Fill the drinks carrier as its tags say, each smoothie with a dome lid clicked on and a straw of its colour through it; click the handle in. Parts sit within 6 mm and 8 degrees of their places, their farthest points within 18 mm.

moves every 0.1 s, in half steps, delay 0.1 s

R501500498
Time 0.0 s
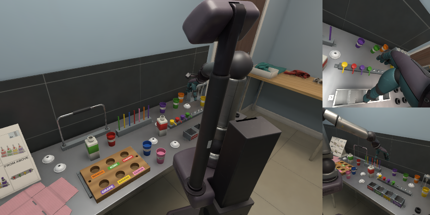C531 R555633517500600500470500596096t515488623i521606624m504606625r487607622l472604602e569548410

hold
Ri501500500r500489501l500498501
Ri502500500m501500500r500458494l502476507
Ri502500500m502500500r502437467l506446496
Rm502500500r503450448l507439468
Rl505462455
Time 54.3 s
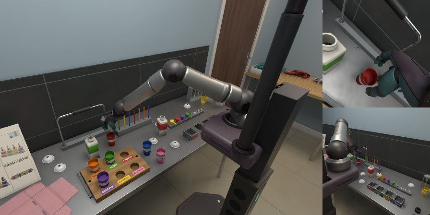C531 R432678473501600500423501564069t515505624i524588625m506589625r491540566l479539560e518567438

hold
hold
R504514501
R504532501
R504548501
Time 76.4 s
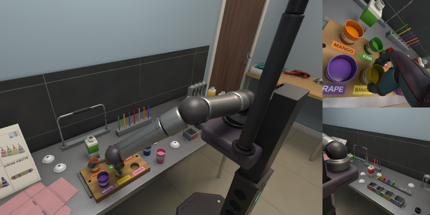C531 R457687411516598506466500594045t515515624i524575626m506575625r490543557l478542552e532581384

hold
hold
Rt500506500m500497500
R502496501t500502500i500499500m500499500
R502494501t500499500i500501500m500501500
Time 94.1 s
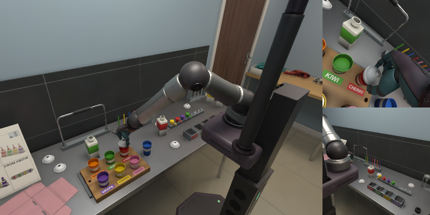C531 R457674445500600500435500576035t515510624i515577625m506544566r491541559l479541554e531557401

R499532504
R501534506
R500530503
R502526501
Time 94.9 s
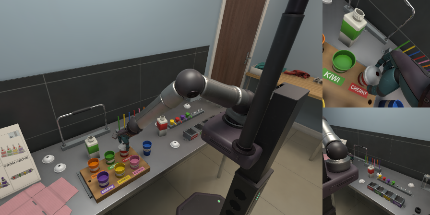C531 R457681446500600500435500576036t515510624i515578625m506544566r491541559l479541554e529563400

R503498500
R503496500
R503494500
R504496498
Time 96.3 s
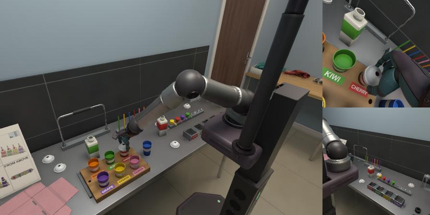C531 R457682446500600500435500576037t515509624i515579625m506544566r491541559l479541554e529563399

R503494500t500498500i500502500
R502492501t500496500i500504500
R503480502t500493500i500510500m500500502r500500502l500500501
R504468505t500496500m500500505r500500503l500498503
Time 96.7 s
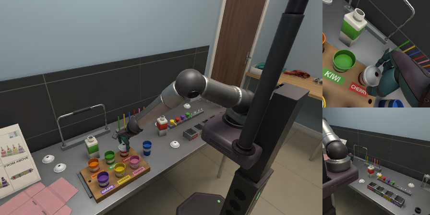C531 R457681446500600500435500576044t515505624i515584626m506544567r491541560l479541554e529562400

R507460520t501500500i500505500m500500506r500500504
R512458540500498500500t500502500m500500505r499501503l501499503
R519464570500492500500t500502500r499500502l500500502
R524470597500484500500r500500502l500500502
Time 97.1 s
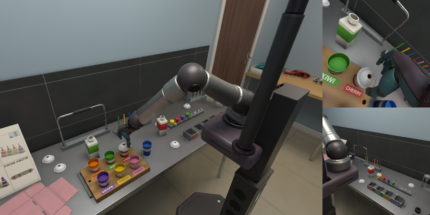C531 R458674451500600500434500576047t515504624i515589625m506543573r490541564l479539558e530556404

R528478620500474500500m500500501
R533484631500464500500r500500502l500500501
R537490635499458502500
R542492636499456502500
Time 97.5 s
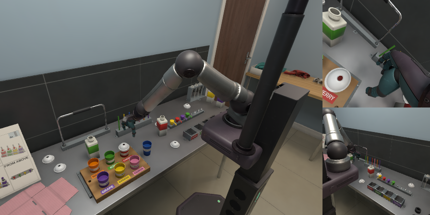C531 R463672471500600500422500563046t515505624i515589625m506543574r490541566l478539559e528550423

R548494631499456502500e514468675
R554492627500456500500e529472679
R564492620500456500500e544478675
R574492617500456500500e558482671
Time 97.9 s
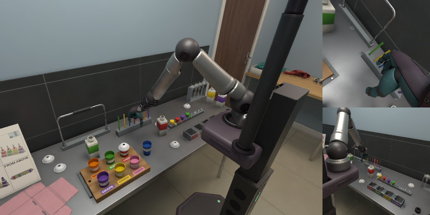C531 R471671492501600500409500542046t515505624i515589625m506543574r490541566l478539559e532545451

R582494613499456502500e564490653
R587494610499456502500e561498628
R590496600499458502500
R590500587500460500500
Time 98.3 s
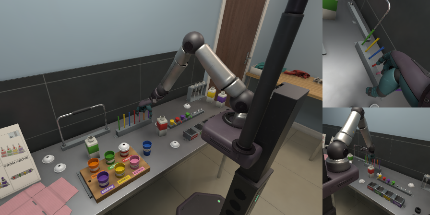C531 R484670510500600500402500518046t515505624i515589625m506543574r490541566l478539559e542543473

R584506575500464500500
R577514567500468500500
R571526562498472499500
R564538557498478499500
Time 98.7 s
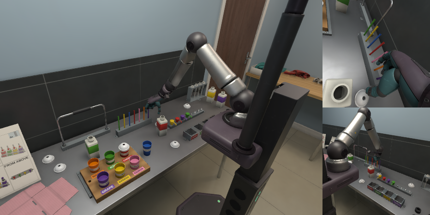C531 R497672522500600500400500499046t515505624i515589625m506543574r490541566l478539559e546547483

R553550549500484500500
R545560540500490500500
R534570528
R525576520
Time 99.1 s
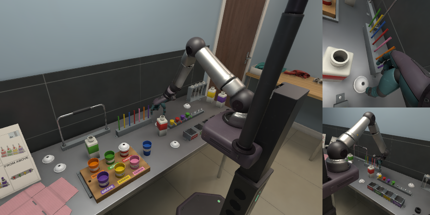C531 R505681529500600500400500492046t515505624i515589625m506543574r490541566l478539559e547555491

R514568511
R508554506
R503532502
hold
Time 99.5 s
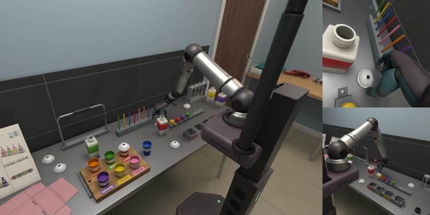C531 R506691531500600500400500491046t515505624i515589625m506543574r490541566l478539559e546563496

R503504500
hold
hold
R503514500
R503528500
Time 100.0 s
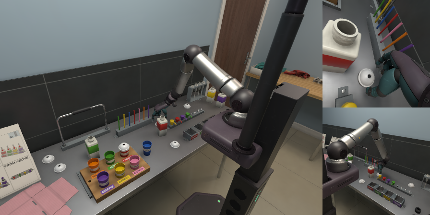C531 R506692531500600500400500491046t515505624i515589625m506543574r490541566l478539559e546563497

R501544498
R501548498
R502542497
R503532500
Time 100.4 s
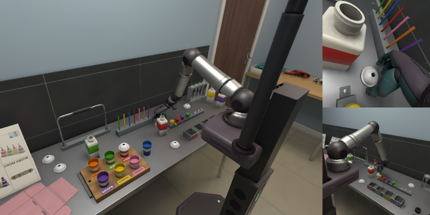C531 R506700531500600500400500491046t515505624i515589625m506543574r490541566l478539559e545569499

R503518500
hold
R501502498
hold
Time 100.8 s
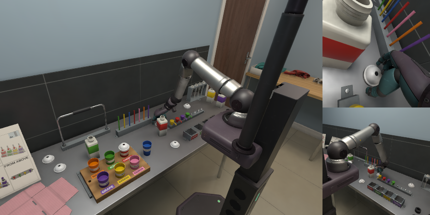C531 R506702531500600500400500491046t515505624i515589625m506543574r490541566l478539559e545572500

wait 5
Rt500505500i500495500
hold
hold
Rt500504500i500495500
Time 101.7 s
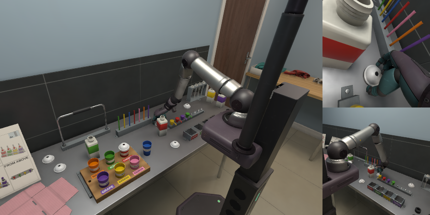C531 R506702531500600500400500491039t515509624i515584625m506543574r490541566l478539559e545572500

Rt500504500
Rt500504500i500495500
Rt500499500i500499500
Rt501504500i501495500m500500498r500500498l501500499
R501490498i501495500m500500497r500500497l501501497
R501474498t500506500i500494500m500500497
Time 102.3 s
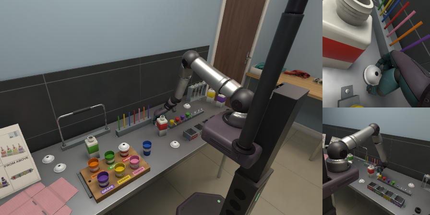C531 R506702531500600500400500491036t516511624i515580626m506544572r490541564l479539558e545571500

R501448498t500507499i500494499m500500497r500500497l501500497
R502420497m500500497r500500497l500500498
R502402494m500500497l500501498
R500392490t500506500m500500497r500501498
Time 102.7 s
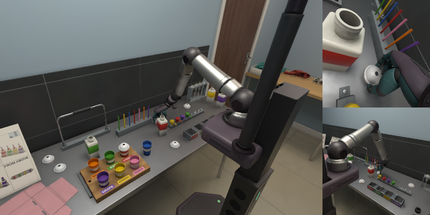C531 R506692530500600500400500491034t515513624i515579625m506544569r490541561l479540555e546563496

R498394483
R496400476
R491410465
R489416456
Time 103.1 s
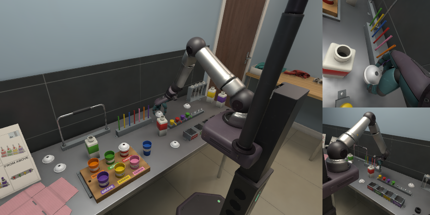C531 R505675527500600500400500491033t515513624i515579625m506544567r490541560l479541554e548549488

R486426446500498500500
R485436438500496500500
R482448428500494500500
R480458421500494500500
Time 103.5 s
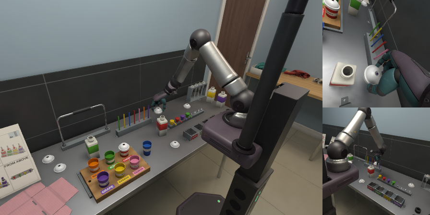C531 R502664518500600500401500490033t515513624i515579625m506544567r490541560l479541554e549540479

R476468413500492500500
R475476405500492500500
R470484391497490500500
R467492379498490499500
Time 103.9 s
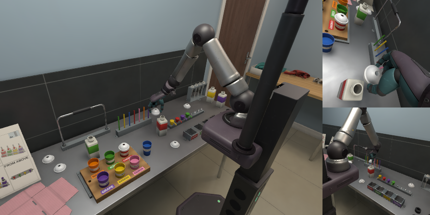C531 R498660503500600500401500485033t515513624i515579625m506544567r490541560l479541554e550534470

R463494368500488500500
R463498361500488500500t500506500i501493500r500500499l500500499
R463496358500488500500
R463498358499488502500
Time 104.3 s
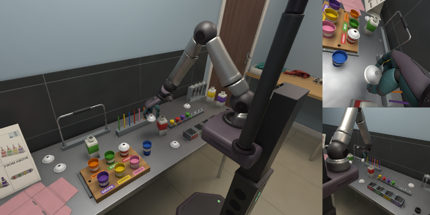C531 R491659481500600500402500479033t515513625i515578625m506544567r490541559l478541553e550531462

R461496357500488500500
R461496357499488502500
R461498357500488500500
R463502361500488500500
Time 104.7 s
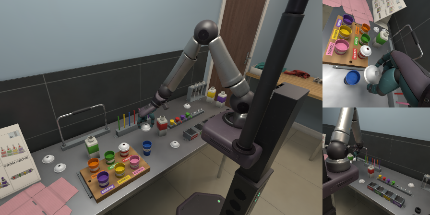C531 R484659458500600500404500473032t515513625i516578625m506544567r490541559l478541553e548530454

R463508368500488500500
R467514376499490502500
R470522391499492502500
R476530406
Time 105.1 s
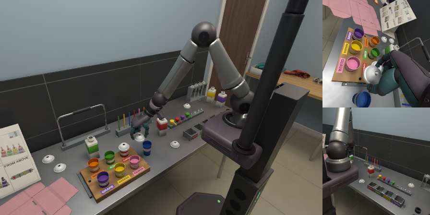C531 R478661437500600500406500467032t515513625i516578626m506544567r490541559l478541553e543532445

R482538425
R487548442
R491552460
R494550475
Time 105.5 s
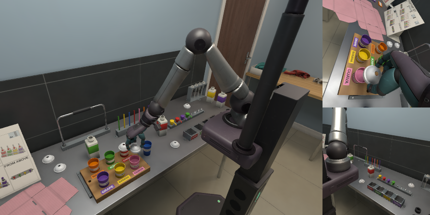C531 R475669426500600500406500466032t515513625i516578626m506544567r490541559l478541553e537537436

R500538487
R501522496
hold
hold
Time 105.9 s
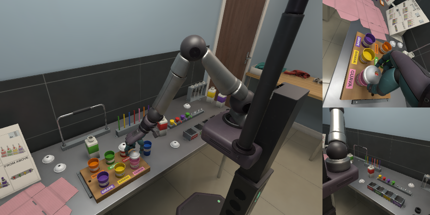C531 R474674425500600500406500466032t515513625i516578626m506544567r490541559l478541553e533541433

hold
R503510500
R501520498
R500530500
R500532500e479530481
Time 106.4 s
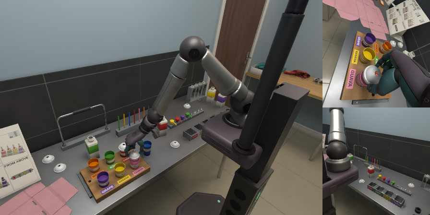C531 R474676425500600500406500466032t515513625i516578626m506544567r490541559l478541553e532543432

R502530501e481528483
R503526500e485524483
R503516500e490516490
Re494508495
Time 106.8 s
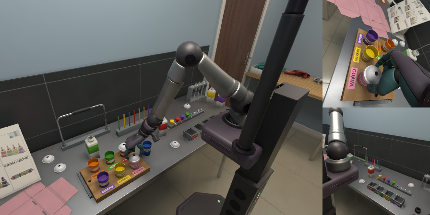C531 R474681425500600500406500466032t515513625i516578626m506544567r490541559l478541553e529547429

hold
hold
hold
hold
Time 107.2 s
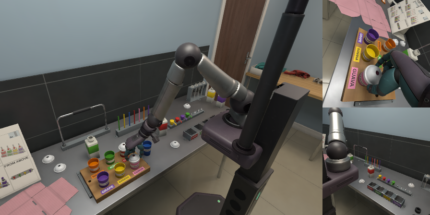C531 R474681425500600500406500466035t515512625i515580626m506544567r490541559l478541553e529547429

R504498501
R504496501
hold
R506498502
R504500501500500500500
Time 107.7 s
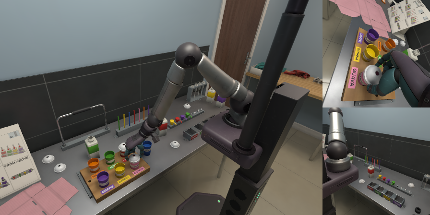C531 R474681425500600500406500466035t515511625i515580626m506544567r490541559l478541553e529547429

R504502501t502508499i500493499
hold
hold
hold
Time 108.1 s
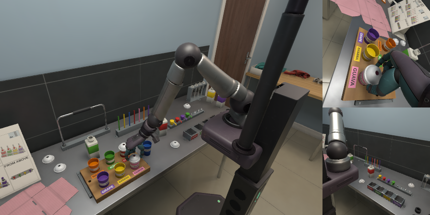C531 R474682425500600500406500466035t516512624i515580625m506544567r490541559l478541553e529547429

Rt499506500i500494500
R503496500t500502500i500498500
Rt500499500i500501500
R503492500t500497500i500503500
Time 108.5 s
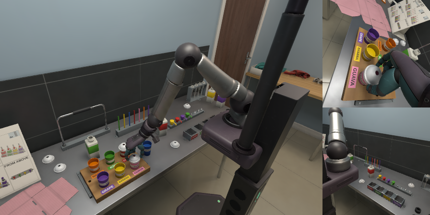C531 R474681425500600500406500466037t516511624i515581625m506544567r490541559l478541553e529547429

R503476500t500495500i500505500
R504460501t499493500i500507500m500500503r500500502l500499502
R511444506t499496500m500500505r500499505l501498503
R517440513m500500506l501498503
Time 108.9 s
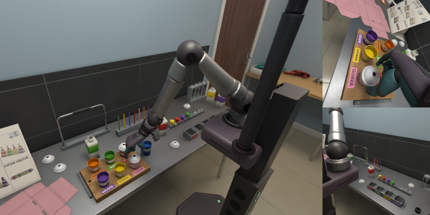C531 R474676425500600500406500466046t516504625i515588625m506543569r490541561l479539555e532543431

R529446522r500499504l501499503
R537456531l500500502
R549472541m500500501r500500502e528470519
R558486550m500500501l500500501e522478514
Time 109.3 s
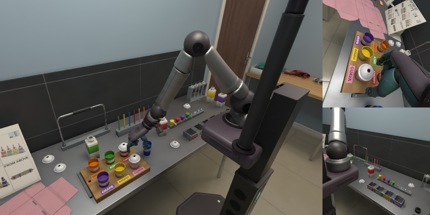C531 R479669430500600500406500466047t515504624i515589625m506543573r490540565l479538558e538536436

R569502561500502500500l500500501
R579516571500504500500
R590530580l500501501
R597540584500506500500
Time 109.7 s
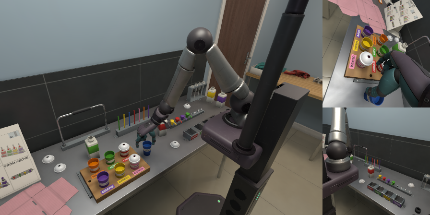C531 R491670440500600500405500467047t515504624i515589625m506543574r490540566l479539559e539535439

R601548588
R602550591500506500500e462546549
R602552591500506500500
R602552591500506500500
